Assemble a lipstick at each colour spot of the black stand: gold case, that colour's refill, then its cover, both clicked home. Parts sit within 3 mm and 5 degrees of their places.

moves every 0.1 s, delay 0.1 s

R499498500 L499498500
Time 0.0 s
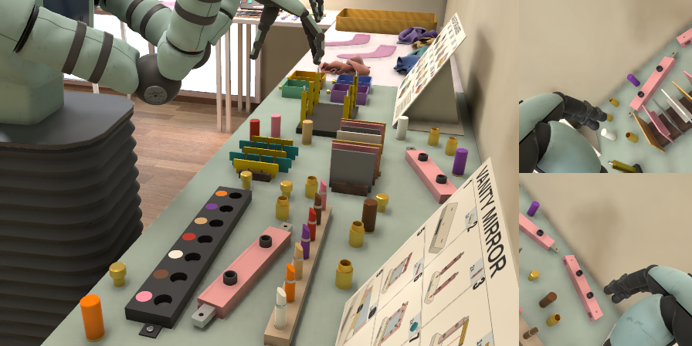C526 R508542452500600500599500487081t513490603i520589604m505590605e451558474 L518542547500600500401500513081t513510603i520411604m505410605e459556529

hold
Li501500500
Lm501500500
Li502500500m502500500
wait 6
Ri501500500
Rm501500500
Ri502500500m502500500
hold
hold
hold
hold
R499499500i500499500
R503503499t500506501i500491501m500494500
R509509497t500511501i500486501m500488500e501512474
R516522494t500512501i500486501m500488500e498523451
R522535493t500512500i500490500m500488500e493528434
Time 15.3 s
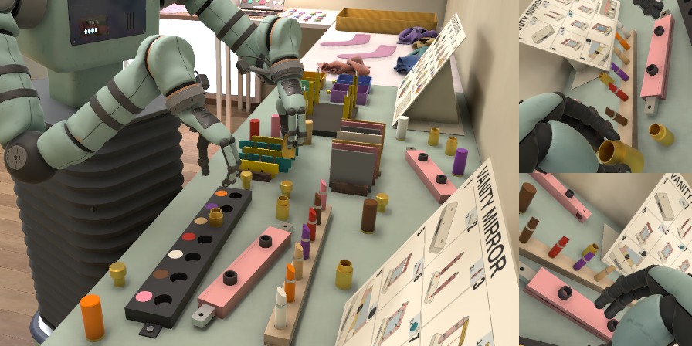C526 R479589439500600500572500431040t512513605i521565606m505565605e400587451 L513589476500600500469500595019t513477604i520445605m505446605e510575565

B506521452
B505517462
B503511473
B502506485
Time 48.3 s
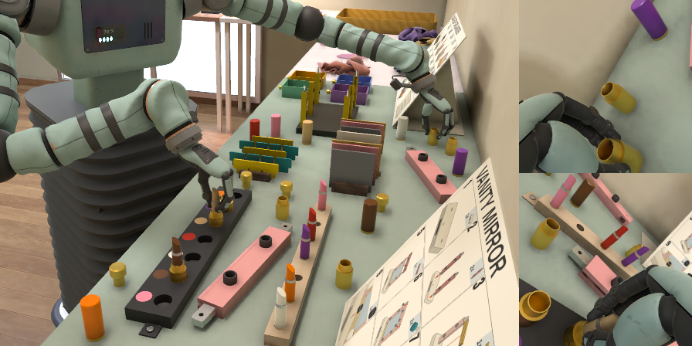C526 R479608450501600500587499450007t513528605i520547605m505548605e389583441 L612616561499600500420499561018t513477604i521445606m505446605e529555606

R499499500i500501500m500501500 L492468495500504499500t502488497i498507498
Rt500499500i500502500m500502500 L484458491500508500500
Rt500499500i500503500m500503500 L474459485500511500500t501488497m499505498
R498498501t500498500i500503500m500503500 L467464480500512500500
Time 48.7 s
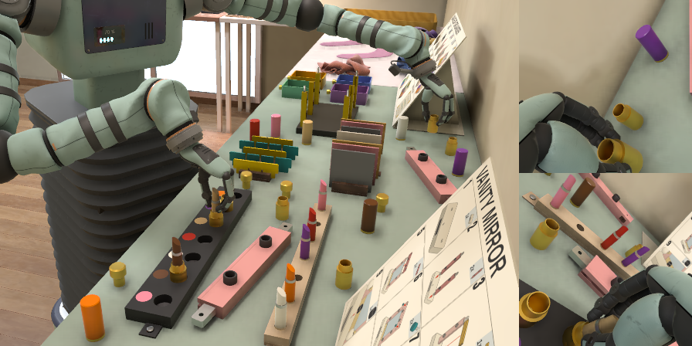C526 R480608450500600500587500450011t513525605i520548605m505550605e389583441 L607602558500600500425500567019t513477605i520445606m506447605e528545613

R498491500t500492500i500510500m500509500 L462471476500513501500t501489497i499506498
R499483500t500488500i500514500m500513500 L459477474499515501500
R500476500i500513500m500512500 L457483473499516501500
R503473498 L456487472500517501500
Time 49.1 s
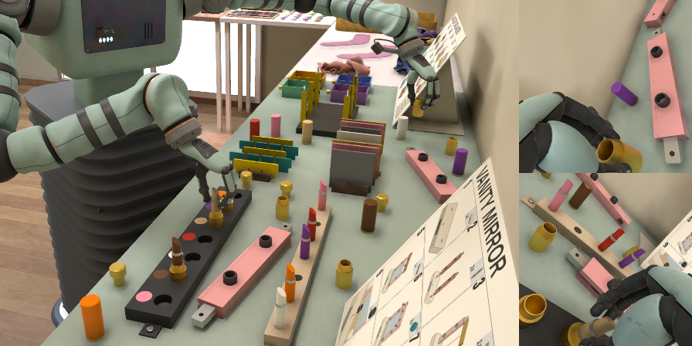C526 R479604450500600500587500450031t513517605i521560605m505560605e391581440 L591591547500600500441500581019t513477605i520445605m505447605e526536618

R515477489 L456489472500518500500
R528484480 L457492473499518500500
R537490475 L458494473499518501500e503507495
R541494472 L458495473500518501500
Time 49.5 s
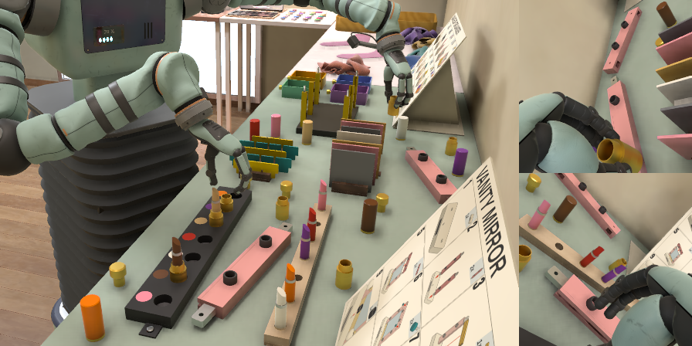C526 R489595444500600500587500450039t513513605i521565605m505565605e402574438 L573587535501600500464500593019t514477605i520445605m505447605e526535618

R543497470 L459497474500518501500
R542499470 L459498475499518501500
R539501473 L459499475499518501500
R534502477 L459499474500518500500t500489497m501504499
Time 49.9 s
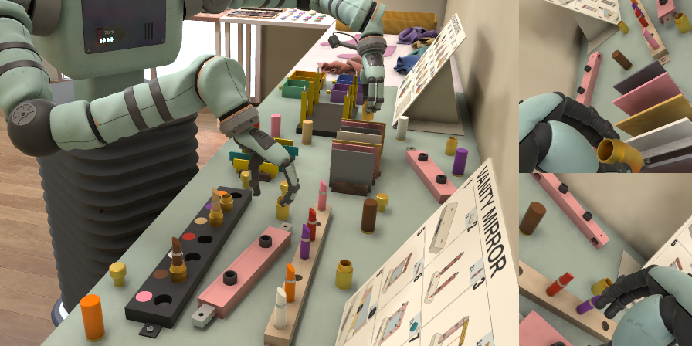C526 R508595431499600501587501450040t513513605i521565605m505565605e417565440 L555587523500600500490500600019t514477605i520445605m505447605e529538613

R523504484 L459500474500518500500
R512504490 L460501474499518501500
R504502495 L459502473499518501500
L458502473500518500500e508525470
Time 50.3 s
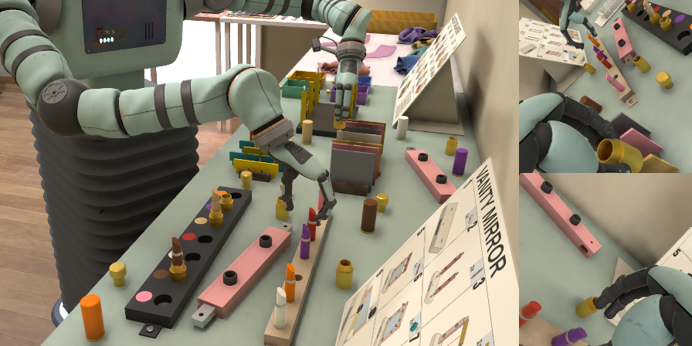C526 R517597425500600501587501450040t513513605i521565605m505565605e423561442 L538588511500600500517500598019t513477604i520445605m506446605e533545604

L457504473500518500500
L457505473499517501500
L457506472499517501500
L456508472500517500500
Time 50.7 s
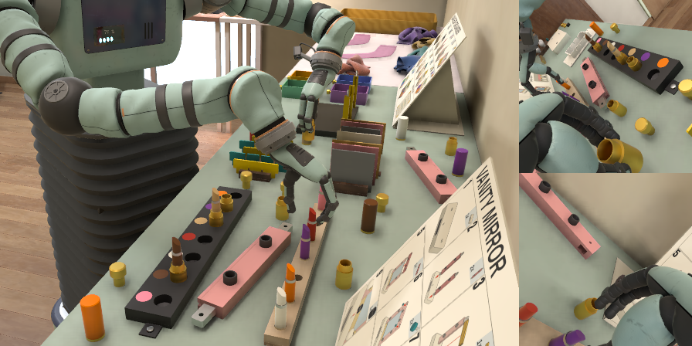C526 R517597425500600500587500450040t513513605i521565605m505565605e423561442 L520590499500600500543500590019t513477604i520445605m506446605e536555589

L456509472500515500500
L457511473500514500500e494524457
L458514473499513500500
L460517474499512500500
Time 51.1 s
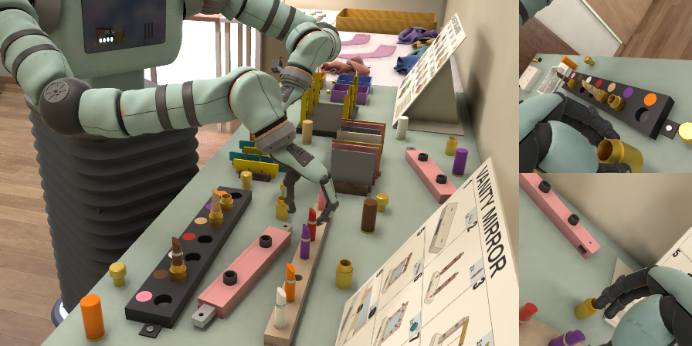C526 R517597425500600500587500450040t513513605i521565605m505565605e423561442 L501596486500600501563499578019t513477604i520445605m506446605e534565570

L466520479500510500500
L473522484500508501500
L483519490
L492513496499501500500
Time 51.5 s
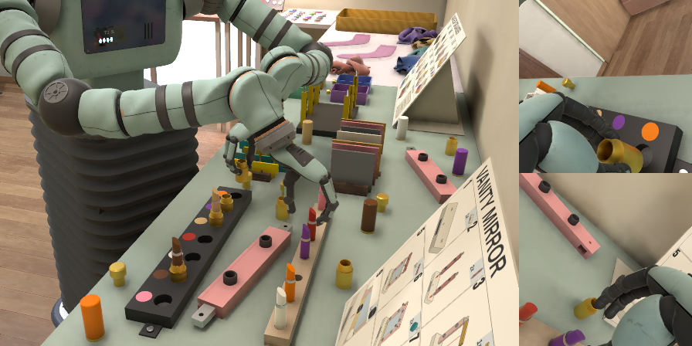C526 R517597425500600500587500450040t513513605i521565605m505565605e423561442 L488606477500600501573500568019t513477604i520445605m506446605e529572559

L497506500
hold
hold
hold
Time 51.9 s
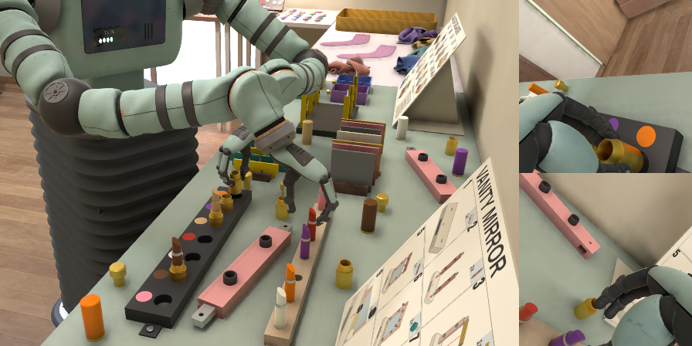C526 R517597425500600500587500450040t513513605i521565605m505565605e423561442 L487608476500600500573500568019t513477604i520445605m506446605e528574559

hold
hold
L499499501
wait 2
L499498501
hold
R499500501t500504500i499497500m500498500 Li500506499m499505498
R499507501t500507500i499495500m500495500 L499500500
R499516500i500495500 L500502499
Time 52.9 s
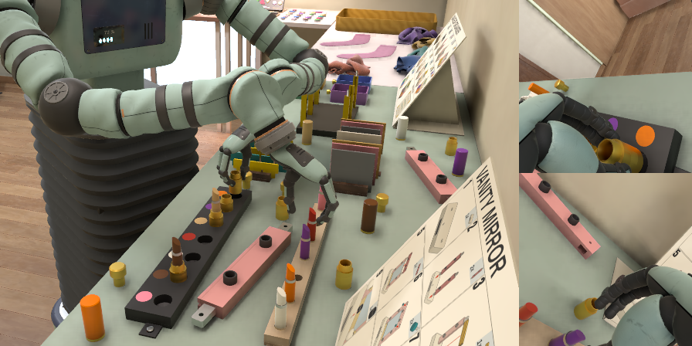C526 R518598425500600500587500450037t513515605i520563605m505564605e423562443 L487608477500600500573500568019t513477604i520445606m505446605e528574559

R498522500t500506500i500495500m500495500 L500503499
R498524501t500505500i500495500m500496500 L499504500
R499518501t500505500i500495500m500496500 L498504501
R499509501t500505500i500495500m500496500 L499504501
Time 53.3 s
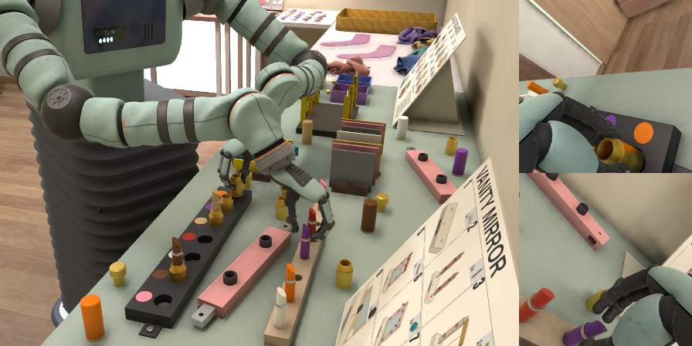C526 R518608425500600500587500450023t513522605i520557605m505558605e423565445 L487611476500600500573500568019t513477604i521445606m505446605e527575559

R498503501t500505500i500495500m500496500 L499505501
Rt500505500i500495500m500496500 L499506500
Rt500506500i500495500m500496500 L500507500
Rt500506500i500495500m500496500 L500506500
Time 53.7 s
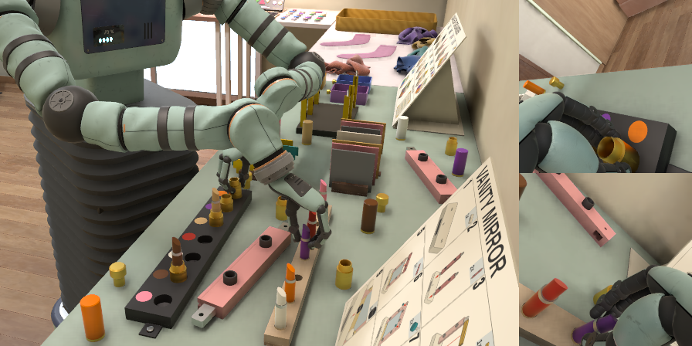C526 R517610425500600500587500450012t513528605i520551606m505554605e423565445 L487613476500600500573500568018t513476604i521445606m505446605e526576560

R499498500t500501499i500498500m500495500
Rt500504498i500498499m500499499
Rt501509497i499496499m500498499
Rt501513496i499495498m500498498
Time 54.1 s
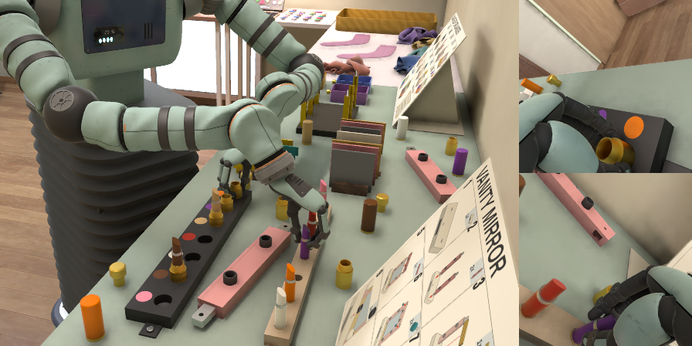C526 R518610425500600500587500450010t513528605i520549606m505552605e423565445 L487615477500600500573500568018t513476604i521445606m505446605e526576560

Rt501510498i499496499
Ri499496498
Rm500496498
Rt501508497i499495498
